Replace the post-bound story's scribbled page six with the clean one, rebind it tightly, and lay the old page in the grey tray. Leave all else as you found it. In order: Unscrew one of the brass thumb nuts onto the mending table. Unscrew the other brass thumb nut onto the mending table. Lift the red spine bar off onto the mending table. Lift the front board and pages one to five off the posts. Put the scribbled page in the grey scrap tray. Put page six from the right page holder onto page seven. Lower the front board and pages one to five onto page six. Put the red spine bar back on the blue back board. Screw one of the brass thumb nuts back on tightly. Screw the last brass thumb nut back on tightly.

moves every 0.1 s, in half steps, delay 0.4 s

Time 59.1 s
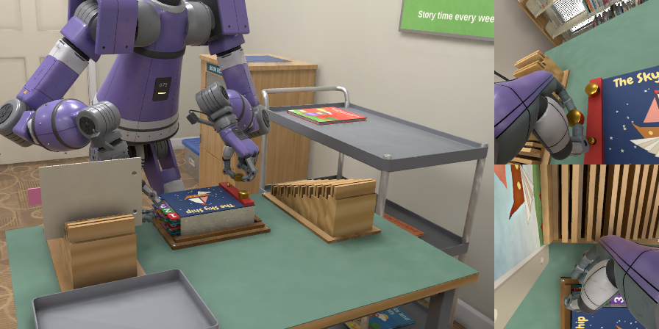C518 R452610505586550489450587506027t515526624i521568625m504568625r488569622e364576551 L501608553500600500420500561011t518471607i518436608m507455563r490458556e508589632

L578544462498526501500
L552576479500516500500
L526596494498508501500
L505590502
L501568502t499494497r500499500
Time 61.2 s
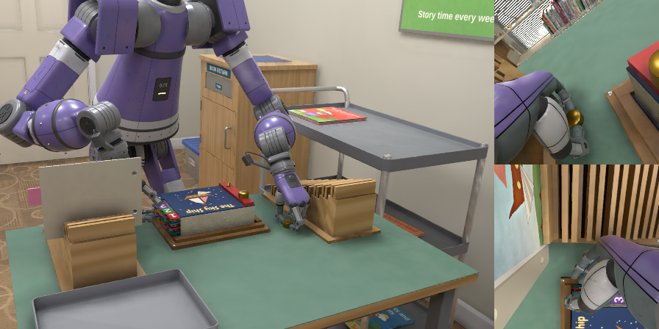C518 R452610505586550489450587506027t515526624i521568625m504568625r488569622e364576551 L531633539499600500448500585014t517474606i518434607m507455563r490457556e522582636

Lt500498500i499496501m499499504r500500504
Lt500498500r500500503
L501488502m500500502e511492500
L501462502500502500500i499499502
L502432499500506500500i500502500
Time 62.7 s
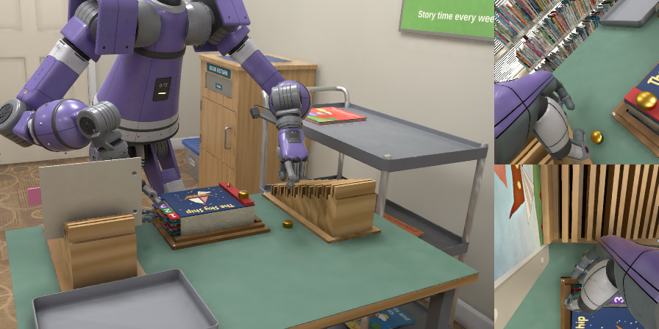C518 R452610505586550489450587506027t515526624i521568625m504568625r488569622e364576551 L527605539500600500491500600020t517478606i517428608m506457574r490460566e535571636

L469500504501586502500
L468498502501588502500
L468498502501586502500
L467498505499588503500
L469498504498588501500
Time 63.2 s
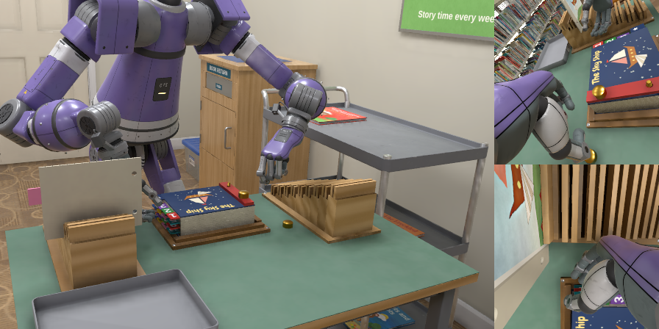C518 R452610505586550489450587506027t515526624i521568625m504568625r488569622e364576551 L518604541500600500565500576020t517478606i517429607m506457574r490460566e541564632

L469498504500586500500
L469498504500586500500
L469498504500586500500e471472428
L468496502500584500500e476458430
L473502496500586500500e475442426
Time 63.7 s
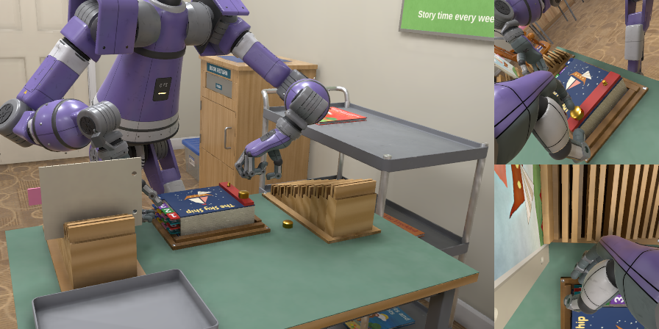C518 R452610505586550489450587506027t515526624i521568625m504568625r488569622e364576551 L511604541499600499599501513020t517478606i517429607m506457574r490460566e539559614

L482516488500586500500e463436420
L493520481500576500500e454448428
L496520480500562500500e452472446
L498514486500542500500
hold
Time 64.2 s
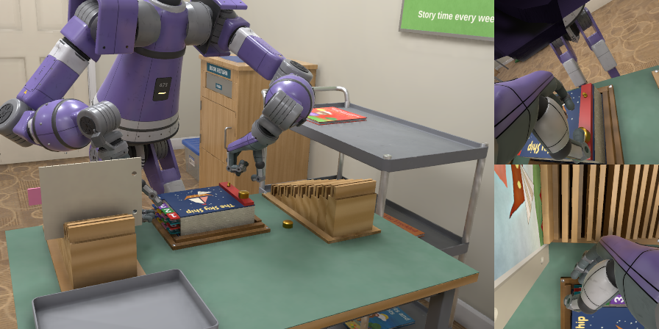C518 R452609505586550489450587506027t515526624i521568625m504568625r488569622e364576551 L502604542499600500573500432020t517478606i517429607m506457574r490460566e532550594

hold
L501502502500500500500
hold
hold
L500508500
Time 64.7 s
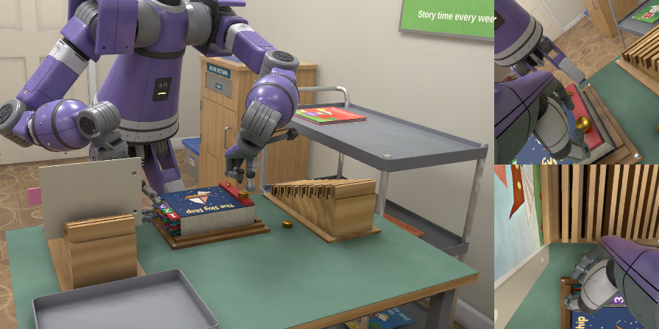C518 R452610505586550489450587506027t515526624i521568625m504568625r488569622e364576551 L501608538499600500540500409020t517478606i517429607m506457574r490460566e522543582

L500516500
L499522498499500498500
L499524498
L499524498
L500518500
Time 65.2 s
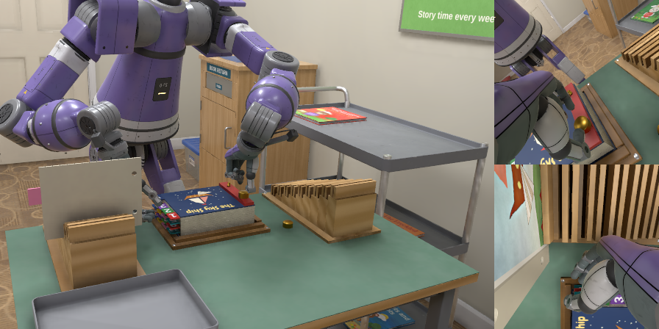C518 R452610505586550489450587506027t515526624i521568625m504568625r488569622e364576551 L501609538499600500540501409020t517478606i517429607m506457574r490460566e522543582

hold
L500502500
hold
hold
Lt501495500i501505500
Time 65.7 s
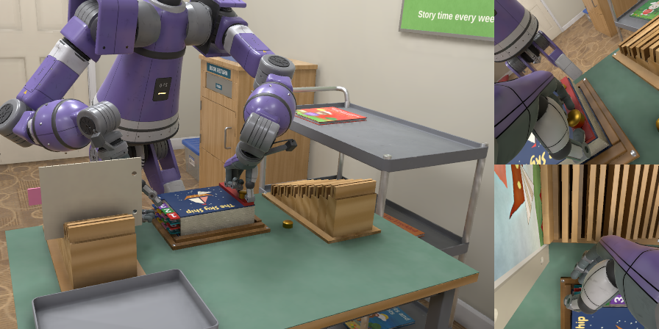C518 R452610505586550489450587506027t515526624i521568625m504568625r488569622e364576551 L501614538500600500540500409020t517478606i517429607m506457574r490460566e519546582

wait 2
Lt500498500i500504501
Li500504501
Li499500500
Lt501493497i502508496m500500498r500500499
Lt502483492i504517490m500500497r500500497
Lt503476488i505523485m500500497
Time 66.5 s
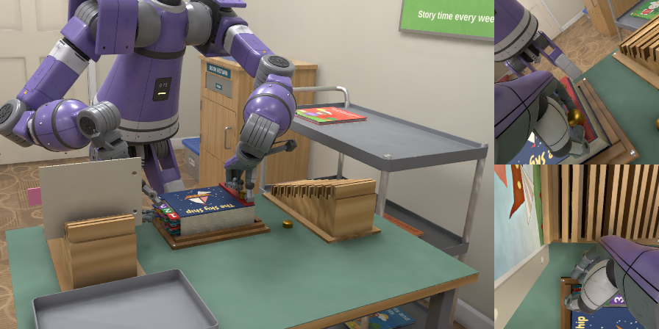C518 R452610505586550489450587506027t515526624i521568625m504568625r488569622e364576551 L501614538500600500540500408012t517473607i517434608m507457574r490460566e519546582

Lm500500497r500500497
Lt502475487i503525484m500500497r500500497
Lt503477489i504523486m500500497
Lt504475486i505525483m500500497r500500497
Lm500500497r500499497
L499502498500492500500m500500497
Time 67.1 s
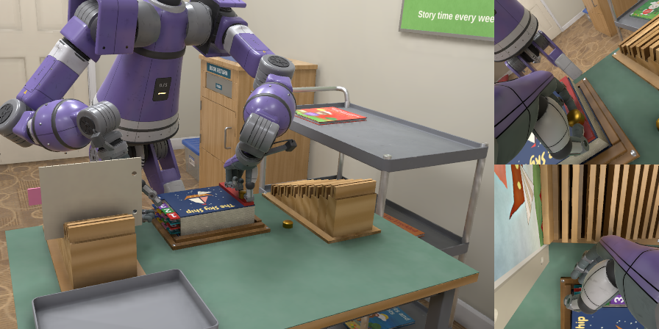C518 R452610505586550489450587506027t515526624i521568625m504568625r488569622e364576551 L501614538500600500540500408010t517471606i518435608m507457570r490460562e519546582

L499502498500476500500m500500497r500499498
L499502498498462501500
L499502498498452501500m500499498r500499498
L499502498500448500500
L499502498500446500500e531508529
